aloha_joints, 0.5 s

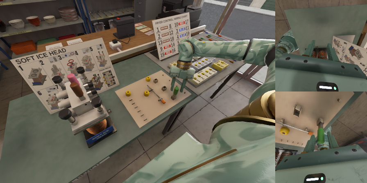R joints 97 84 -104 102 -106 103 27, 353 -431 88, -27 27 -92, -70 -72 0, 40. L joints 127 43 -113 86 -104 108 78, 538 275 271, -1 -1 -100, 96 -27 -1, 41. Torso joints 295. Base. Camera 148 -42 521, 54 -35 -76, -54 -84 0
[2.220, 0.757, -1.965, 1.507, -1.811, 1.889, 1.370, 0.37, 1.702, 1.462, -1.824, 1.781, -1.842, 1.795, 0.476, 0.37, 0.295, 0.000, 0.000, 0.000]

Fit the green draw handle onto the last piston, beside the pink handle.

[2.219, 0.757, -1.965, 1.507, -1.811, 1.889, 1.370, 0.37, 1.697, 1.464, -1.825, 1.781, -1.841, 1.788, 0.476, 0.00, 0.295, 0.000, 0.000, 0.000]
